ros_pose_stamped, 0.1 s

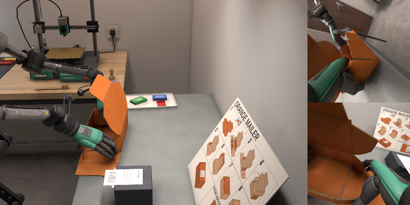R 530 -136 900, 7 40 -91, 98 -18 0, 96, tips 15 -24 116, 21 113 119, 4 113 121, -12 108 121, -28 106 101. L 579 114 883, 56 -9 -82, 12 99 -3, 39, tips 15 -27 125, 21 -81 126, 4 -82 125, -14 -76 123, -27 -80 109. Base. Camera 691 -1222 1571, 4 91 -41, 100 -4 -1
right_pose: {position: {x: 0.5305, y: -0.1361, z: 0.8996}, orientation: {x: -0.751, y: -0.626, z: -0.160, w: 0.133}}
right_gripper: {position: 0.0960}
right_thumb: {thumb_x: 0.0147, thumb_y: -0.0238, thumb_z: 0.1164}
right_index: {index_x: 0.0206, index_y: 0.1134, index_z: 0.1194}
right_middle: {middle_x: 0.0041, middle_y: 0.1132, middle_z: 0.1209}
right_ring: {ring_x: -0.0123, ring_y: 0.1084, ring_z: 0.1210}
right_little: {little_x: -0.0278, little_y: 0.1062, little_z: 0.1010}
left_pose: {position: {x: 0.5785, y: 0.1138, z: 0.8829}, orientation: {x: 0.053, y: 0.953, z: -0.030, w: 0.295}}
left_gripper: {position: 0.0393}
left_thumb: {thumb_x: 0.0150, thumb_y: -0.0272, thumb_z: 0.1247}
left_index: {index_x: 0.0213, index_y: -0.0808, index_z: 0.1256}
left_middle: {middle_x: 0.0040, middle_y: -0.0822, middle_z: 0.1253}
left_ring: {ring_x: -0.0141, ring_y: -0.0760, ring_z: 0.1228}
left_little: {little_x: -0.0273, little_y: -0.0801, little_z: 0.1090}
base: {forward: 0.0000, left: 0.0000, turn_left: 0.000}

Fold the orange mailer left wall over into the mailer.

right_pose: {position: {x: 0.5307, y: -0.1360, z: 0.8992}, orientation: {x: -0.751, y: -0.627, z: -0.159, w: 0.133}}
right_thumb: {thumb_x: 0.0148, thumb_y: -0.0233, thumb_z: 0.1165}
right_index: {index_x: 0.0206, index_y: 0.1136, index_z: 0.1191}
right_middle: {middle_x: 0.0041, middle_y: 0.1152, middle_z: 0.1204}
right_ring: {ring_x: -0.0122, ring_y: 0.1114, ring_z: 0.1190}
right_little: {little_x: -0.0278, little_y: 0.1092, little_z: 0.0990}
left_pose: {position: {x: 0.5780, y: 0.1136, z: 0.8823}, orientation: {x: 0.054, y: 0.949, z: -0.028, w: 0.310}}
left_gripper: {position: 0.0351}
left_thumb: {thumb_x: 0.0148, thumb_y: -0.0295, thumb_z: 0.1242}
left_index: {index_x: 0.0216, index_y: -0.0769, index_z: 0.1247}
left_middle: {middle_x: 0.0036, middle_y: -0.0806, middle_z: 0.1253}
left_ring: {ring_x: -0.0139, ring_y: -0.0757, ring_z: 0.1226}
left_little: {little_x: -0.0272, little_y: -0.0803, little_z: 0.1089}
base: {forward: 0.0000, left: 0.0001, turn_left: 0.000}
